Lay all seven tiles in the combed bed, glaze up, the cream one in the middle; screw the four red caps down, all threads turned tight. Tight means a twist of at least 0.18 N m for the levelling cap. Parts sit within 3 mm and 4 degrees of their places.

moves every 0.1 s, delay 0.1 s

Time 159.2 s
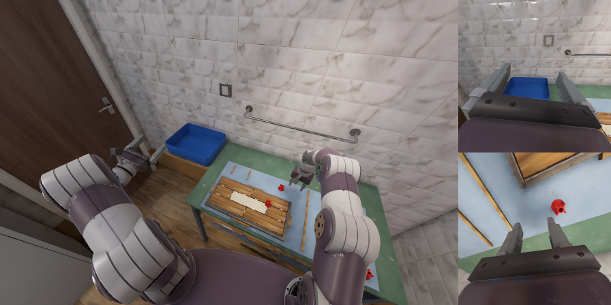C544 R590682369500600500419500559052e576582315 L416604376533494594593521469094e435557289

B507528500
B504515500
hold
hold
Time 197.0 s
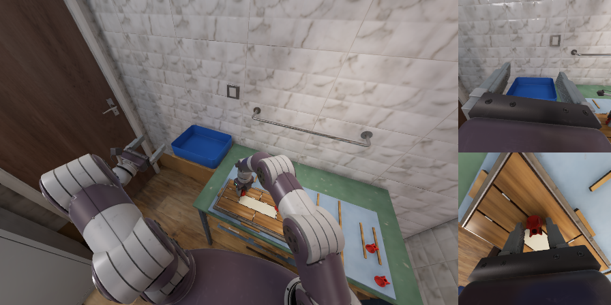C544 R516690364500600498580501560045e531584318 L416604376533493594593521469094e432557290

R501499499500447500500
R501499499500447500500
R501499499500447500500
R501499498500447500500
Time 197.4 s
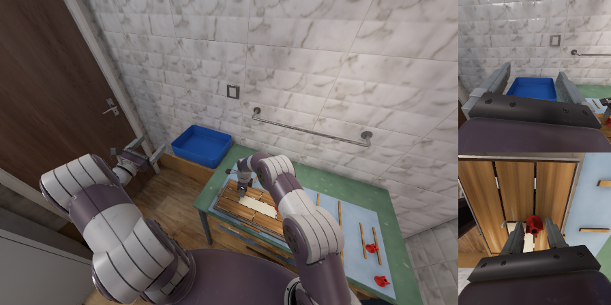C544 R516690364500600498503502600045e531584318 L416604376533493594593521469094e432557290

R500499498500447500500
R500499499500447500500
R501499499500447500500
R501500499500447500500
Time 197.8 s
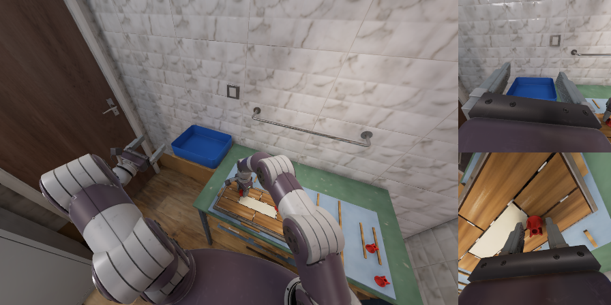C544 R516690364500600499430501572045e531584317 L416604376533493594593521469094e432557290

R501500499500448500500
R501499499500448500500
R501499499500447500500
R501499499500447500500
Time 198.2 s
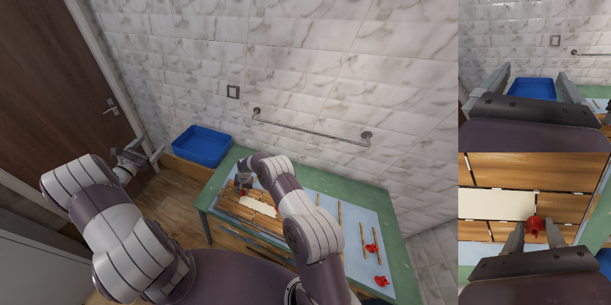C544 R516690364500600499401500510045e531584317 L416604376533493594593521469094e432557290

R501499499500447500500
R500499499500447500500
R500499499500447500500
R501499499500447500500
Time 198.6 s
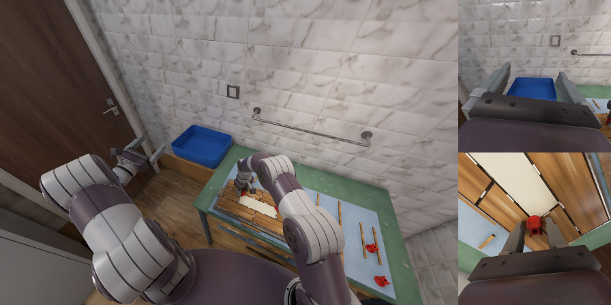C544 R516690364500600499424499435045e531584317 L416604376533493594593521469094e432557290

R501499499500447500500
R501499499500447500500
R501499499500448500500
R501499499500447500500
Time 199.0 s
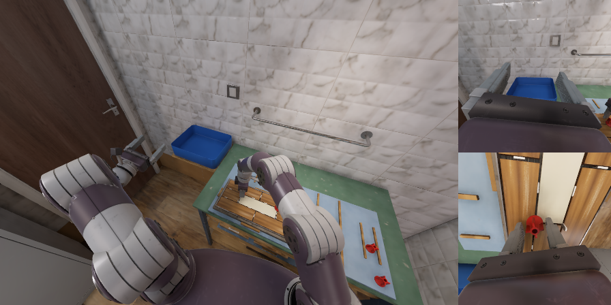C544 R516690364499600498493498400045e531584318 L416604376533493594593521469094e432557290

R500499499500450500500
R500499499501469500500
hold
R501499498500499500500
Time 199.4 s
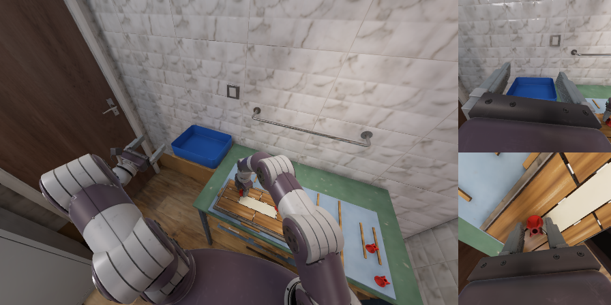C544 R516690364500600498556499417045e531584318 L416604376533493594593521469094e432557290

R501499499500500500460
R501499499500500500460
R501499499500500500460
hold
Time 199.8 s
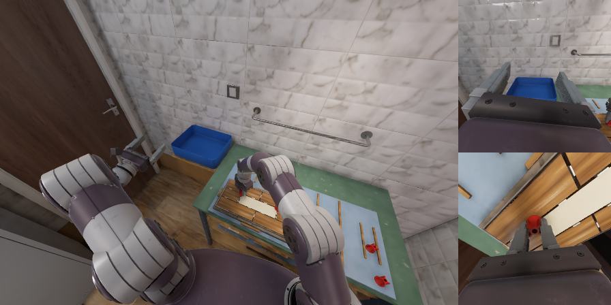C544 R516690364500600498557499418026e531584318 L416604376533493594593521469094e432557290

hold
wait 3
R501499499500523500500
R501500499500545500500
R501500499500553500500
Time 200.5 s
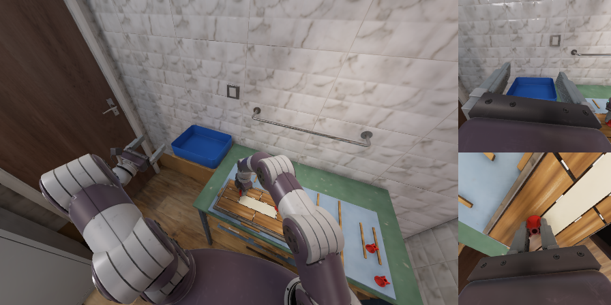C544 R516690364500600498537498407026e531584318 L416604376533493594593521469094e432557290

R501500499500553500500
R500500499500553500500
R500500499500553500500
R501500499500553500500
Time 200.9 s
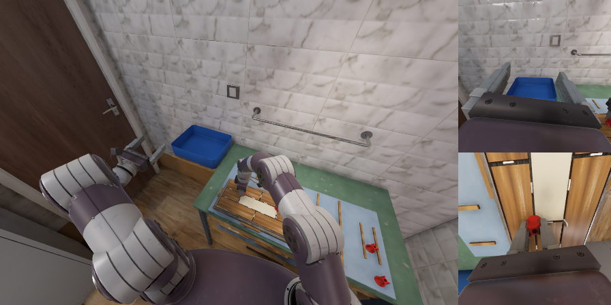C544 R516690364500600498459498409026e531584318 L416604376533493594593521469094e432557290

R501500499500553500500
R501500499500553500500
R501500499500553500500
R501500499500553500500
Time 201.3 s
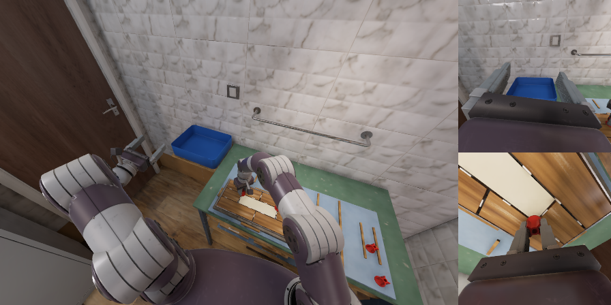C544 R516690364500600498403499476026e531584318 L416604376533493594593521469094e432557290

R501500499500553500500
R501500499500553500500
R501500499500553500500
R501500499500553500500
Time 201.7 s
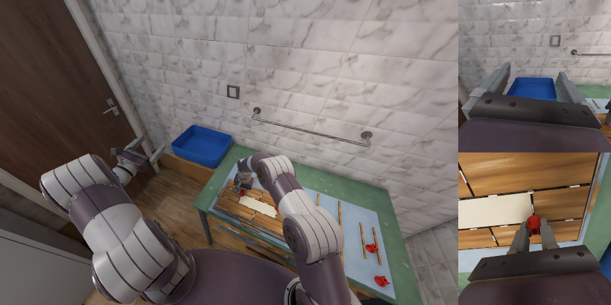C544 R516690364499600498410500544026e531584318 L416604376533493594593521469094e432557290

R501499499500551500500
R501499499500540500500
R501499499500526500500
R501499499500513500500
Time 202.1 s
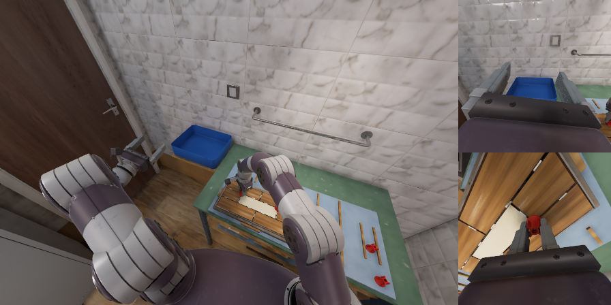C544 R516691364499600499457501590026e531584318 L416604376533493594593521469094e432557290

hold
hold
R501499499500501500520
hold
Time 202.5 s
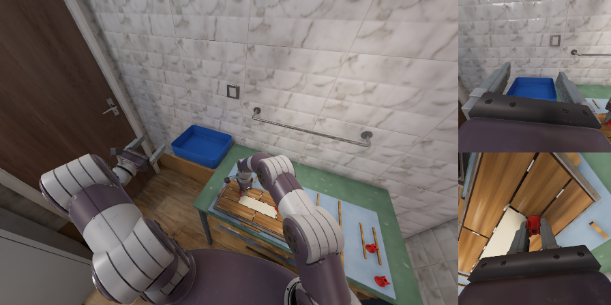C544 R516691364499600498462501593026e531584318 L416604376533493594593521469094e432557290

hold
hold
R500497499
R500487499
R503477497500499500506
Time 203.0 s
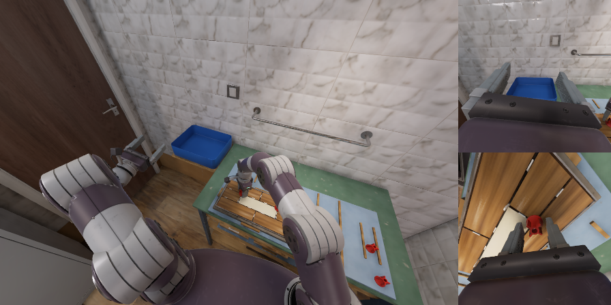C544 R516690364500600498463501593046e531584318 L416604376533493594593521469094e432557290

R517477487500495500500
R533483475500491500500
R541491469500489500500
R544496467500488499500
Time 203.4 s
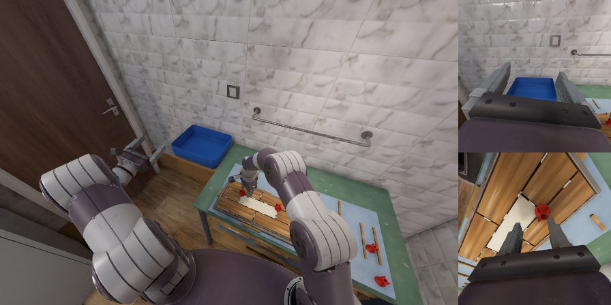C544 R523682359499600499456501590052e536574313 L416604376533493594593521469094e432557290

R545499467499488499500
R545500467499488499500
R545500466499489499500
R545499466500489499500
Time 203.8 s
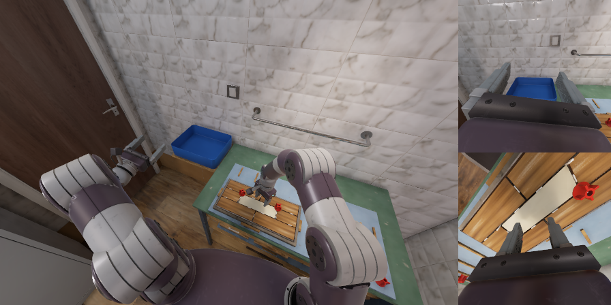C544 R541681345500600499441501581052e546566307 L416604376534493594592521468094e432557290

R546499466500488499500
R546500466499488499500
R545500466499488499500
R545500466499488499500
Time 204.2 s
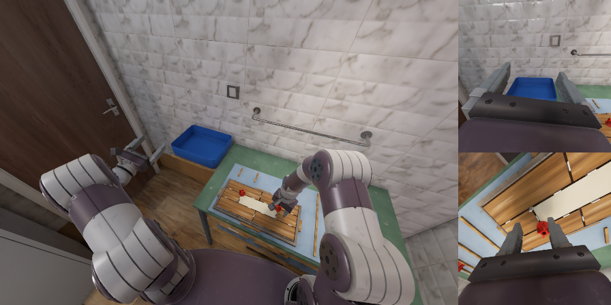C544 R561681332500600499428500570052e557561301 L416604376534493594593521468094e431557291

R545499466500488499500
R546499465500489499500
R546500465499489499500
R546500466499488499500
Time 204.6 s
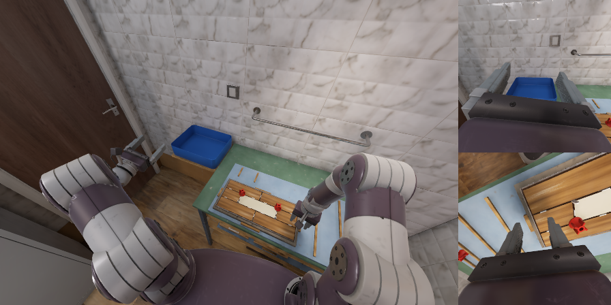C544 R579681317499600500417500556052e570559293 L416604376534493594592521468094e431557291

R546500466499488499500
R546499466499488498500
R546499466499488498500
R546499465499488499500
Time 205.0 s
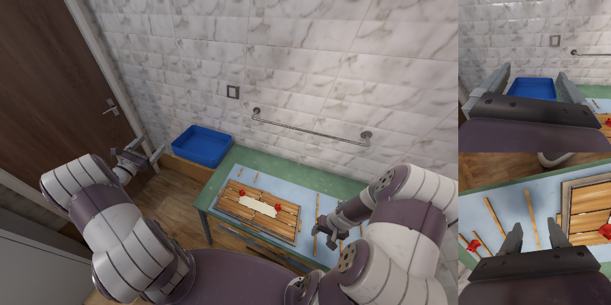C544 R598681304499600500409499540052e582559285 L416604376534493594592521468094e431557291

R545500465499489499500
R545500465499489499500
R545499465499488499500
R545499465499488499500
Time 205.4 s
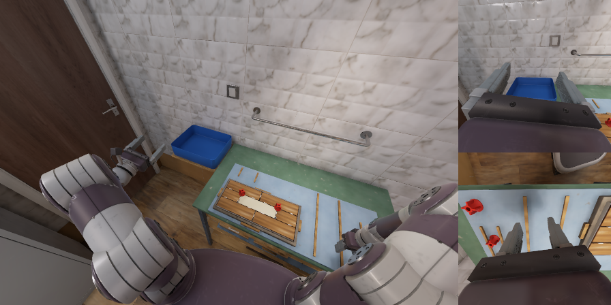C544 R617681290499600500403499524052e593560275 L416604376534493594592521468094e431557291

R545500465499488498500
R545500465499488498500
R543501467498489499500
R539502470498489499500
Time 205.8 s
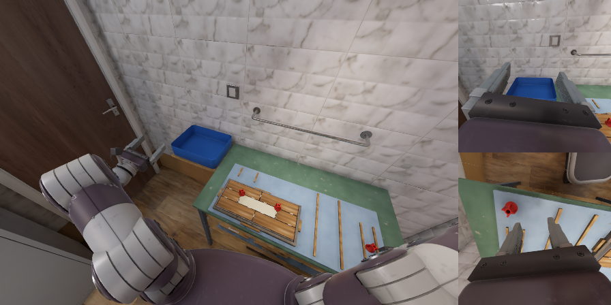C544 R636681276500600501400500506052e603563265 L416604376534493594592521468094e431557291

R529506478499490499500
R517508486500493499500
R508506493500496499500
hold
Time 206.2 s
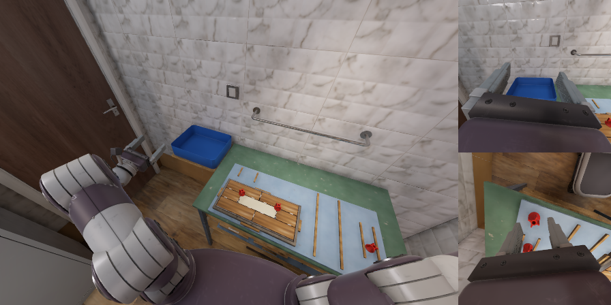C544 R649683267500600501400500492052e609569259 L416603376534493594592521469094e431557291

hold
hold
hold
hold
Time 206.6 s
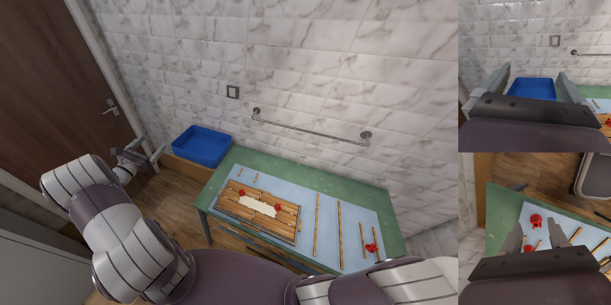C544 R650684266500600500400500491052e610570259 L416604376533493594593521469094e431557291

R499499501
hold
hold
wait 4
R498514509500496501496
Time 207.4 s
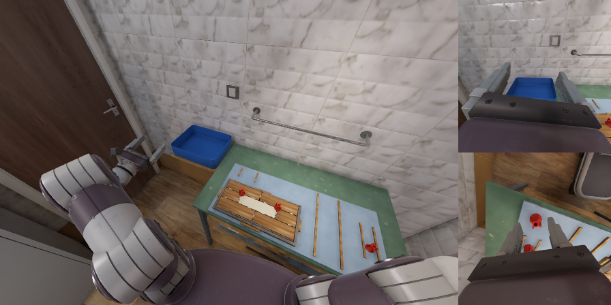C544 R650684266500600500400500491052e610570259 L416604376533493594593521469094e431557291

R498529516500492501500
R499531512500494501500
R499525504
R499516500
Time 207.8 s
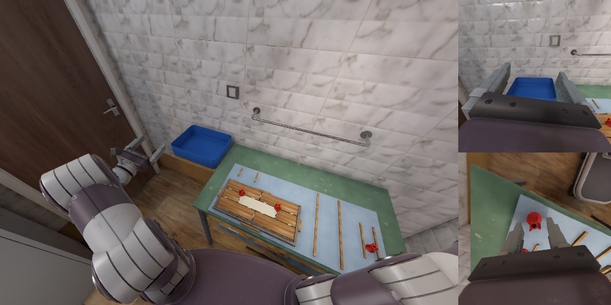C544 R649695271498600500401498483048e614577263 L416604376533494594592521469094e431557291

R499509499500500499500
hold
hold
hold
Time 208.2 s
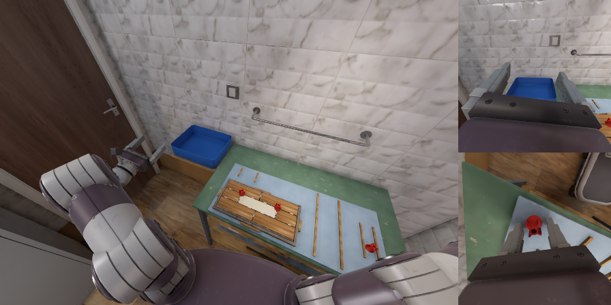C544 R649698271499600500401499483048e615581263 L416604376533493594593521469094e431557291

R499500500500500500460
R499500499500500500460
R500499499500500500466
hold
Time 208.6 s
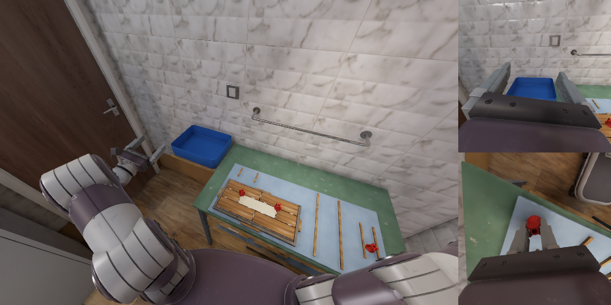C544 R649698271499600500401499483026e615581263 L416604376533493594593521469094e431557291

hold
R499499500
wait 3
R500487500500499500500
R498473500500496500500
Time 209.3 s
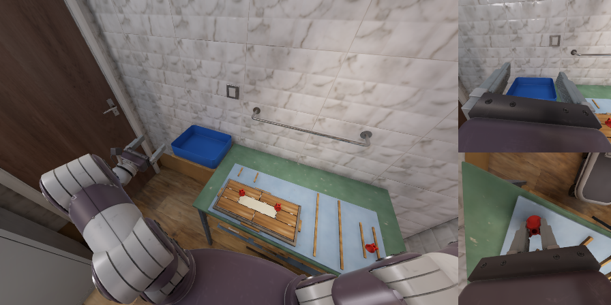C544 R649698271499600500401499483026e615581263 L416604376533493594593521469094e431557291

R491462504500490500500
R482459510500485500500
R470467518500482501500
R460479525500481501500
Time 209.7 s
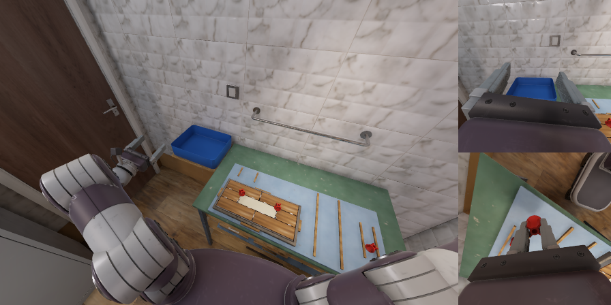C544 R644682274500600500406500467026e608569264 L416603376533493594593521469094e431557291

R455490528500480501500
R454497529500480501500
R454500529500481501500
R453501529501481501500
